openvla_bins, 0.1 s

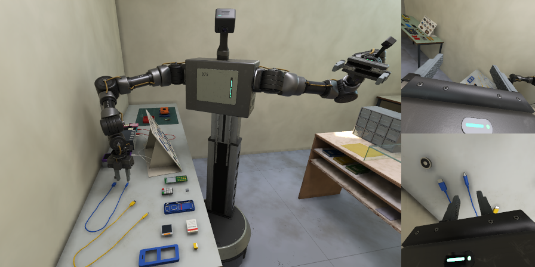R -384 223 1021, -1 91 40, 100 3 -4, 40. L 477 -183 627, -73 37 -58, -68 -48 55, 110. Base. Camera 696, 2 -91 -41

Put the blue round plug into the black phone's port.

128 133 135 129 128 129 50 128 128 128 128 128 128 255 128 128 128
